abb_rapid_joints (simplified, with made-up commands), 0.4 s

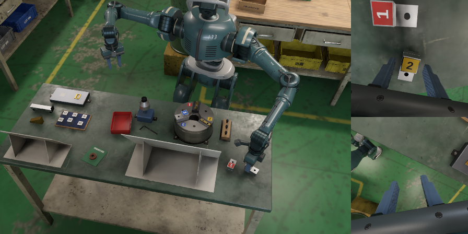R joints 121 86 -107 118 -82 100 -21, 350 -391 207, 1 0 -100, 81 -59 1, 42. L joints 92 58 -111 70 98 -73 -89, 514 446 43, -1 0 -100, -98 17 1, 52. Torso joints 385. Base. Camera 1415 486 1326, -59 -29 -75, -44 90 1
T_ROB_R: MoveAbsJ [120.8,85.5,-107.3,118.5,-82.0,100.1,-20.8], v10, fine, tool0;
T_ROB_R: g_MoveTo 41.9;
T_ROB_L: MoveAbsJ [92.4,57.9,-111.4,70.5,98.1,-72.6,-88.9], v10, fine, tool0;
T_ROB_L: g_MoveTo 51.8;
Set_torso [384.9];
Set_base [0.0,0.0,0.0];

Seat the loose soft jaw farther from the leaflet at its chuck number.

T_ROB_L: MoveAbsJ [91.1,57.6,-111.3,70.1,97.9,-71.3,-88.9], v30, fine, tool0;
Set_base [0.1,0.0,0.0];
